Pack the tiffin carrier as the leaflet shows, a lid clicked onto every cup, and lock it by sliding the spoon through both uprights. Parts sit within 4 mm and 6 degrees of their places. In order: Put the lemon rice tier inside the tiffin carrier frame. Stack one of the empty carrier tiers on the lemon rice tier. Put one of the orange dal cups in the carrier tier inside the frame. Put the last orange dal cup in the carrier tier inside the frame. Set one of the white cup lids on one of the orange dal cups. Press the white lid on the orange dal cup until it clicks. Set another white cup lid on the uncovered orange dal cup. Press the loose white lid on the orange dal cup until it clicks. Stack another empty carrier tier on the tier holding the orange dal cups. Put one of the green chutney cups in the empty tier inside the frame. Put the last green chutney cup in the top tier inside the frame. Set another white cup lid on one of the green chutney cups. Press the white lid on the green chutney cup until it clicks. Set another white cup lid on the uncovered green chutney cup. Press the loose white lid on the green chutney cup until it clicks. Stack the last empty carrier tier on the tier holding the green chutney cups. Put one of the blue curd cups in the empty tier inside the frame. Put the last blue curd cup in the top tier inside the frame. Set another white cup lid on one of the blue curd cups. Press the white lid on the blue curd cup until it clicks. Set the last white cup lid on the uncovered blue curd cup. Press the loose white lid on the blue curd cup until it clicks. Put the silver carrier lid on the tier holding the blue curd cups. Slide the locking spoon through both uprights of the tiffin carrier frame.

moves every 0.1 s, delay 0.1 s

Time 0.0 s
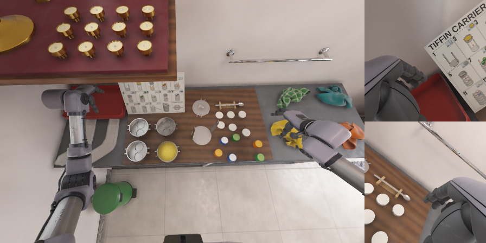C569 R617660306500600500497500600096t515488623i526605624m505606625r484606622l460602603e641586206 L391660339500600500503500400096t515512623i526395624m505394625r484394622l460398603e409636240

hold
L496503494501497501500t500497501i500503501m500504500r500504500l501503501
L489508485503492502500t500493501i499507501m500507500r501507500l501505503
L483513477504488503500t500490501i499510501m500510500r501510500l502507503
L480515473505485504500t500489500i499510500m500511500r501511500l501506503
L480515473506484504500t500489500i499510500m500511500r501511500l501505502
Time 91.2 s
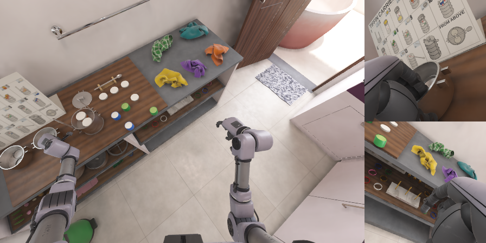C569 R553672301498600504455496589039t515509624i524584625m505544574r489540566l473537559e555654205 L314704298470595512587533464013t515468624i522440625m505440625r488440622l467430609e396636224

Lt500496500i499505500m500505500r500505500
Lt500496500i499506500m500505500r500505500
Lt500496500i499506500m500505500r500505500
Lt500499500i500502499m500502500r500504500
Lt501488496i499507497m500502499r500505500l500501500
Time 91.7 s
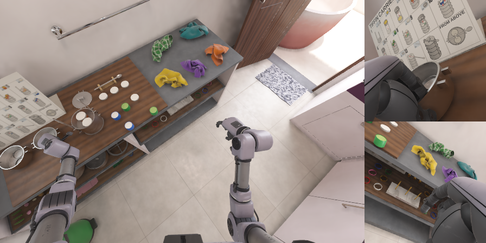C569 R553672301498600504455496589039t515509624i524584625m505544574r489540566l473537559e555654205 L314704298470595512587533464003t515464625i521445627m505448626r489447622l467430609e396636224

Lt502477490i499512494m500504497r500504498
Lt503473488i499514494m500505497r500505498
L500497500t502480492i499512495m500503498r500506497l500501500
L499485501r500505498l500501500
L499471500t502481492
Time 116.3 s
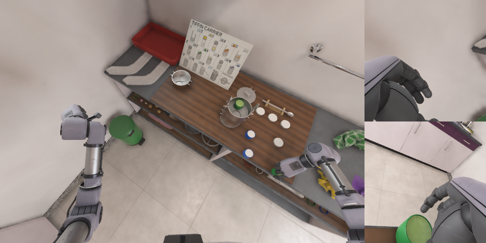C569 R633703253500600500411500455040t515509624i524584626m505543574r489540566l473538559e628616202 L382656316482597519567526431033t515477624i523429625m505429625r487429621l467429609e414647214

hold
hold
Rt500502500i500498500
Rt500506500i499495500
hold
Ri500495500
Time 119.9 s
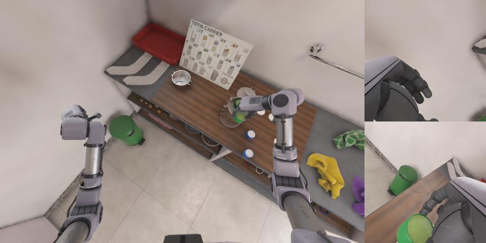C569 R574662322500600500405500531028t515516624i523573626m505544564r488542557l472540552e594638239 L382656316482597519567526431033t515477624i523429625m505429625r487429621l467429609e414647214

R508501524
R505501513
hold
hold
hold
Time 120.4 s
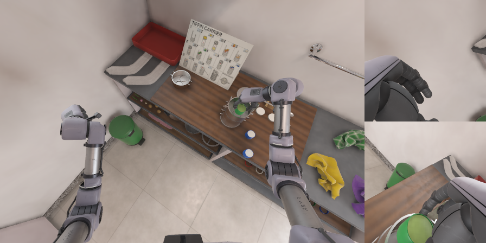C569 R577662330500600500405500531028t515516624i523573626m505544564r488542557l472540552e589635250 L382656316482597519567526431033t515477624i523429625m505429625r487429621l467429609e414647214

R503509501
R505518501
R503524500
R501525500500501500500
R500521500
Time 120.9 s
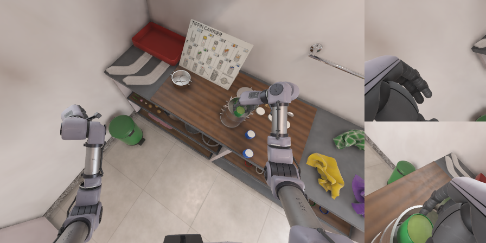C569 R578670331500600500405500531028t515516624i523573626m505544564r488542557l472540552e589635249 L382656316482597519567526431033t515477624i523429625m505429625r487429621l467429609e414647214

R500514500
R500509500
R500508500
hold
hold
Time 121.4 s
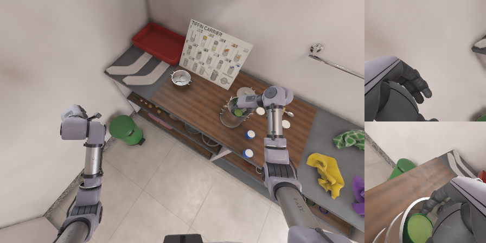C569 R578677331500600500405500532028t515516624i523573626m505544564r488542557l472540552e587637248 L382656316482597519567526431033t515477624i523429625m505429625r487429621l467429609e414647214

hold
R500501500t501506499i500494499
Rt500502500i500498500
Rt500499500i500501500
hold
Rt500499500i500501500
Rt500499500i500501500
Rt500497500i500503500
Rt500495500i500507500m500499503r500499503l500499502
Rm500500506r500499505l500499504
Rt500498500i500503500m500500506r500499506l500499505
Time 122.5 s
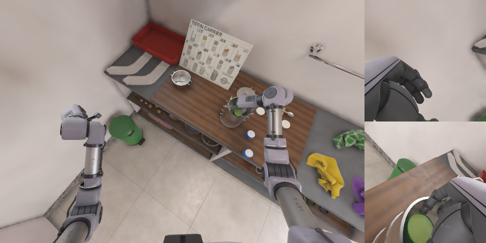C569 R578677331500600500405500532035t515511624i523579626m505544566r488541559l473539553e587637248 L382656316482597519567526431033t515477624i523429625m505429625r487429621l467429609e414647214

Rt500501500i500502500m500500506r500499505l500499504
Rm500500504r500499504l500499503
R500498500i500500499m500500503l500499502
R500486500
R500473499l500500501
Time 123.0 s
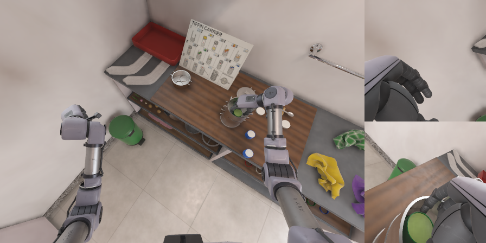C569 R578676331500600500405500532036t515511624i524581625m505544573r489540566l473537559e587637248 L382656316482597519567526431033t515477624i523429625m505429625r487429621l467429609e414647214

R498466493
R495467484i500500501
R490479469
R490493457
R504506456499504500500
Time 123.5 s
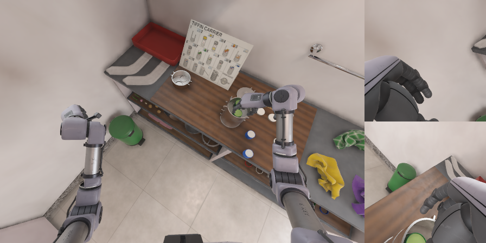C569 R575661321501600501405500532036t515511624i524582626m505544574r489540566l473538559e593637242 L382656316482597519567526431033t515477624i523429625m505429625r487429621l467429609e414647214

R521514464499509501500
R537518476500512501500
R545520487500514501500
R549522491500515501500
R548522492501514500500
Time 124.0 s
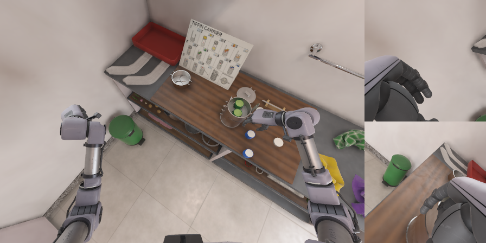C569 R591670306500600500413500550036t515511624i524581626m505544574r489540566l473538559e615630218 L382657315482597519567526431033t515477624i523429625m505429625r487429621l467429609e414647214

R549523492501514500500
R549522492501514500500
R548522492500514500500
R548522491500514500500
R549522491501514500500
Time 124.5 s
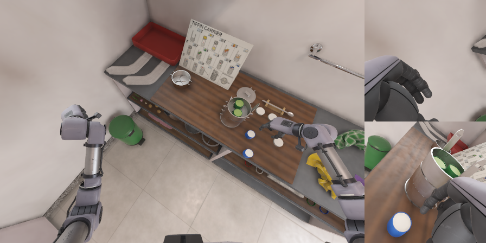C569 R618682302499600500430499571036t515511624i524581626m505544574r489540566l473538559e628615208 L382656316482597519567526431033t515477624i523429625m505429625r487429621l467429609e414647214

R549522491501514500500
R548522492500514500500
R545521492500513499500
R536516494500511499500
R526512495500508500500
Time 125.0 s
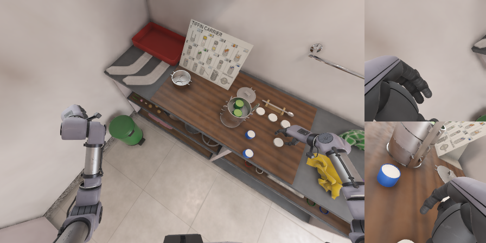C569 R644694297499600501451499587036t515511624i524581626m505544574r489540566l473538559e630613208 L382656316482597519567526431033t515477624i523429625m505429625r487429621l467429609e414647214

R513506498
R504502499500501499500
hold
hold
R500510500t500498500i500502500
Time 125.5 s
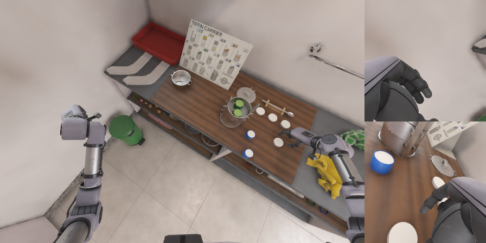C569 R649696296499600501455498589036t515511624i524581626m505544574r489540566l473538559e629614209 L382656316482597519567526431033t515477624i523429625m505429625r487429621l467429609e414647214

R499519500t500494500i500506500
R497522500
R498521500
R500519500
R500515501
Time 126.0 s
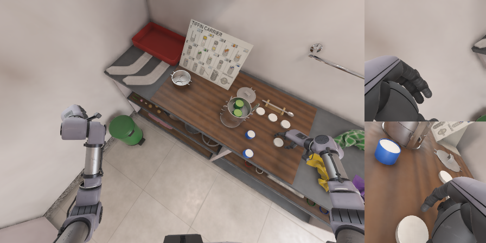C569 R648706296499600501455498589044t515506624i524587626m505544574r489540566l473538559e624621213 L382656316482597519567526431033t515477624i523429625m505429625r487429621l467429609e414647214

R500508500
R500502500
R501500500500500500500
R500500500
hold
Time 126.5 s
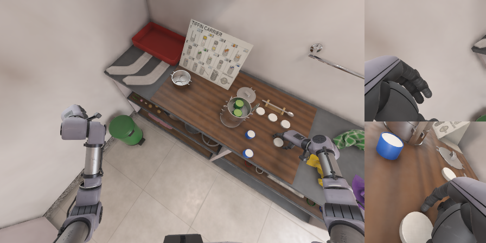C569 R648709296499600501455498589045t515505624i524587626m505544574r489540566l473538559e622623216 L382656316482597519567526431033t515477624i523429625m505429625r487429621l467429609e414647214

Rt500502500
Rt501506500i500497500
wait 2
Rt500503500i500496500
Rt500503500
Rt500503500i500496500
Rt500503500i500496499
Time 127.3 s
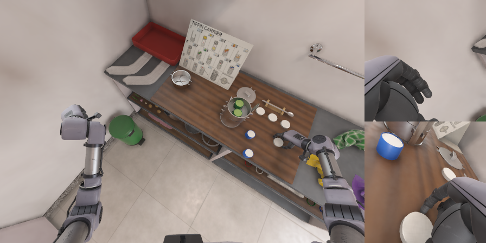C569 R648709296499600501455498589037t515511624i524582626m505544574r489540566l473538559e622623216 L382656316482597519567526431033t515477624i523429625m505429625r487429621l467429609e414647214

Rt500503500i500495499
Rt500499500i500499500
Rt500503500i500497500
Rt500507500i499494500m500500497r500500497l500500497
hold
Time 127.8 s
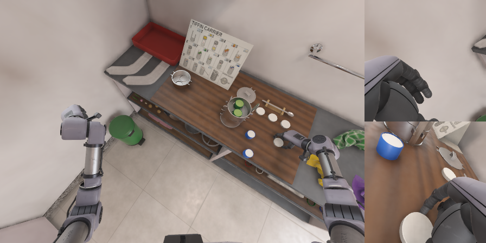C569 R648709296499600501455498589035t515511624i523579626m505544574r489540566l473538559e622623216 L382656316482597519567526431033t515477624i523429625m505429625r487429621l467429609e414647214

Rt500508499i499493499m500500497r500500497
R500498500t501508499m500500497r500500497l500500498
R501486500i499492499m500500497l500500498
R499473501m500500497r500500497l500500498
R491463502500497500500m500500497r500501497l500500498
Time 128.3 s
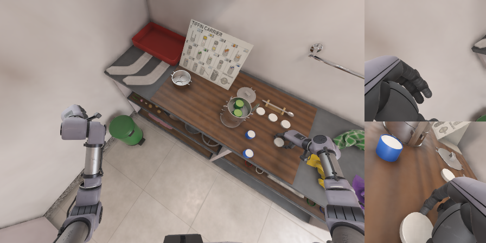C569 R648706296499600501455498589033t514513624i523578626m505544569r489540561l473538556e623622214 L382656316482597519567526431033t515477624i523429625m505429625r487429621l467429609e414647214

R478459504500493500500
R465467506500490501500m500500497l500501498
R454476508500487501500r500501499
R450480508500486501500
R450481508500485501500
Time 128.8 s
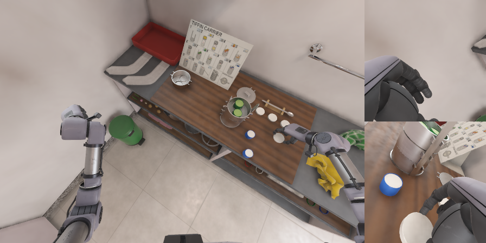C569 R634688299500600501443499582033t515513624i523578626m505544565r488541558l473538553e631611207 L382657316482597519567526431033t515477624i523429625m505429625r487429621l467429609e414647214

R451481509500485501500
R452481509500486500500
R451481509500486500500
R450480509500486501500
R451480509500486501500
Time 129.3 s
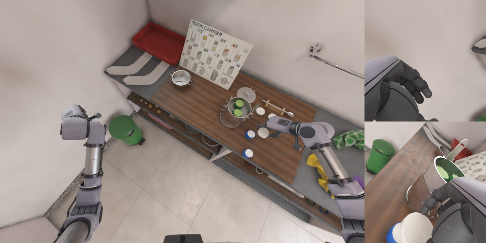C569 R607677303499600501423499563033t515513624i523578626m505544564r488542558l473539553e626618209 L382656316482597519567526431033t515477624i523429625m505429625r487429621l467429609e414647214

R451481509500486500500
R451481508500485500500
R453481511500486501500
R463481521499488500500
R476482532499490500500
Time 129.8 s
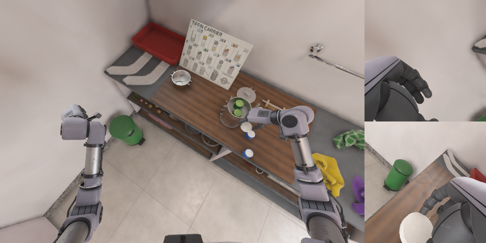C569 R580667308498600501409498540033t515513624i523578626m505544564r488542558l473539553e608635222 L382656315482597519567526431033t515477624i523429625m505429625r487429621l467429609e414647214

R492484543500494500500
R508489548500498500500
R516491549
R517493550
R514503543
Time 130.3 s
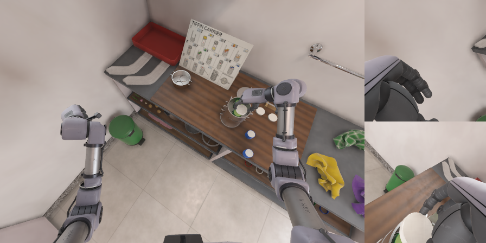C569 R577659331498600500405498531033t515513624i523578626m505544564r488542558l473539552e591633250 L382657315482597519567526431033t515477624i523429625m505429625r487429621l467429609e414647214

R511515534
R506524519
R501525506
R501517499
R501507499
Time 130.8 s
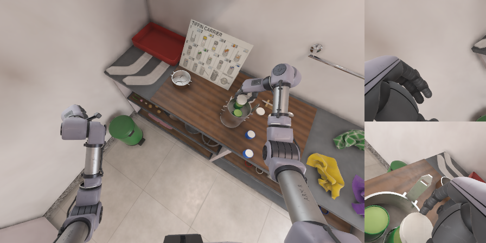C569 R581666346498600500405498531033t515513624i523578626m505544564r488542558l473539552e585624265 L382656316482597519567526431033t515477624i523429625m505429625r487429621l467429609e414647214

hold
hold
R501505499500501500500
R502510499500502500500
R502511499
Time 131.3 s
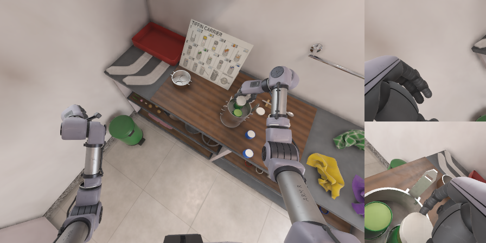C569 R582669346498600500405498532033t515513624i523578626m505544564r488542558l473539552e585625264 L382656316482597519567526431033t515477624i523429625m505429625r487429621l467429609e414647214

R501509499
R500508500
R500507500
R500504500
hold
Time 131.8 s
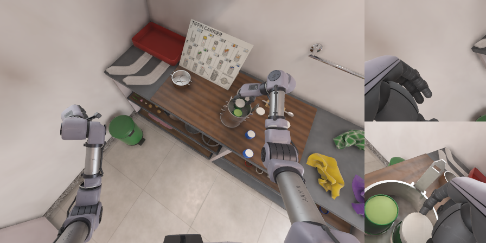C569 R582674345498600500406498533033t515513624i523578626m505544564r488542558l473539552e584626264 L382656316482597519567526431033t515477624i523429625m505429625r487429621l467429609e414647214

hold
Rt501504500i500496500l500501500
Rt499500500i500500501l500500501
Rt500499500i500501500l500499500
Rt500499500l500499500
Rt500499500i500501499
Rt500499500i500501500
Rt500497500i500503500
hold
Rt500499500i500503500m500499504r500499503l500500502
Rm500500506r500499505l500500504
Rt501500500i500501500m500500506r500499505
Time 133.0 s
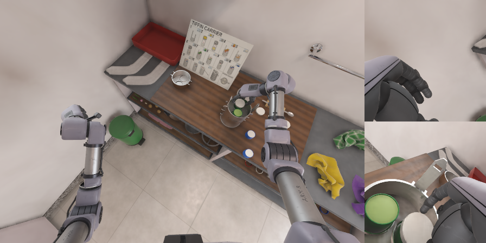C569 R582674345498600501406498533039t514509624i524583626m505544565r488541558l473538553e584626264 L382656316482597519567526431033t515477624i523429625m505429625r487429621l467429609e414647214

Rt501500500m500500505r500500504l500500504
R500495500r500500503
R500486500m500500503r500500503l500500502
R504483500499499497500
R512488500498498492500l500500501
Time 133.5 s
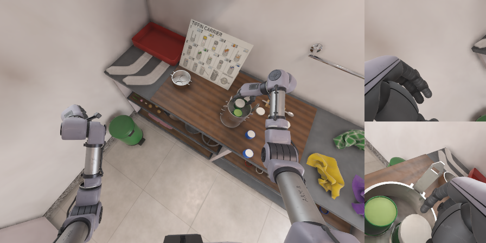C569 R582672345498600501406498533039t515509624i524584626m505543573r489540565l473538558e585626263 L382656316482597519567526431033t515477624i523429625m505429625r487429621l467429609e414647214

R517494499496496489500
R519498498496495488500
R514502499497496491500
R506507499
R502508498499500498500
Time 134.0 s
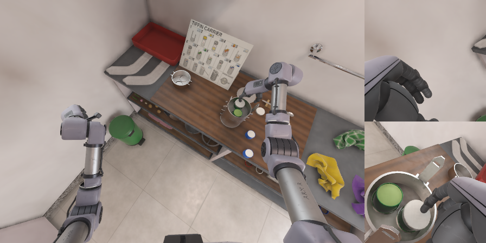C569 R591669345515599496405516526040t515509624i524584626m505543574r489540566l473538559e583622268 L382656316482597519567526431033t515477624i523429625m505429625r487429621l467429609e414647214

R501509496498501499500
R501510494497501500500
R502513492497501500500
R502514491497500499500
hold
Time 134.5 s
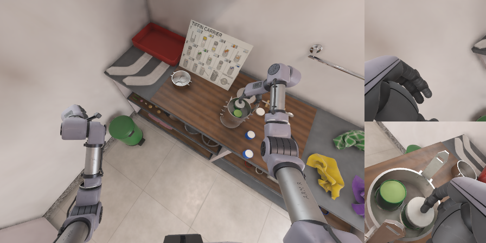C569 R591671344515599493405516527039t515509624i524583625m505543574r489540566l473538559e583622268 L382656316482597519567526431033t515477624i523429625m505429625r487429621l467429609e414647214

R501508494499500498500
R499500498501499498500i500500501
R494492501503500501500
R487486504504503506500
R482484504504504510500
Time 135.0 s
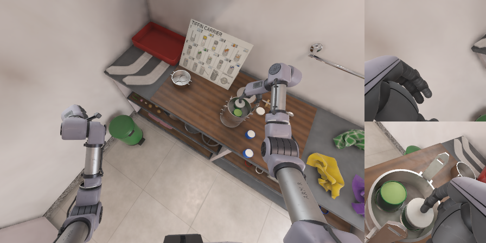C569 R590669344514599495405515527040t515509624i524584626m505543574r489540566l473538559e583622267 L382657315482597519567526431033t515477624i523429625m505429625r487429621l467429609e414647214

R479488503504504512500
R483493501503503509500
R493498500
hold
R500500501
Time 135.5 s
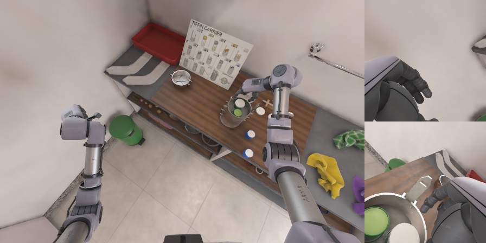C569 R581664346499600501406499533040t515509624i524584626m505543574r489540566l473538559e585625264 L382656316482597519567526431033t515477624i523429625m505429625r487429621l467429609e414647214

hold
R500492500
R501480499
R502469500
R503463499
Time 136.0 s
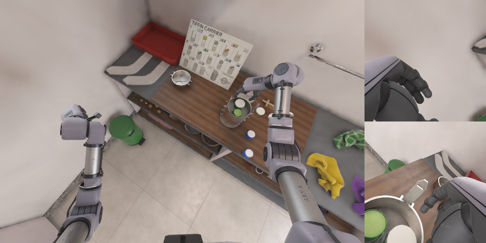C569 R582660346499600501406499533040t515509624i524584626m505543574r489540566l473538559e586625264 L382656315482597519567526431033t515477624i523429625m505429625r487429621l467429609e414647214

R508472499500504500500
R516492498500510501500
R523509497499515501500
R527519496499517500500
R529523497500518500500
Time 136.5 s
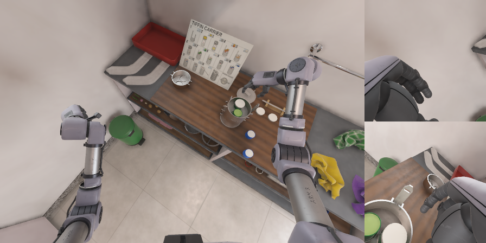C569 R588651345498600501411498546040t515509624i524584626m505543574r489540566l473538559e592623261 L382656315482597519567526431033t515477624i523429625m505429625r487429621l467429609e414647214

R530525496501518500500
R529524496501518500500
R530524497500518500500
R530524497500518500500
R530523497500518499500
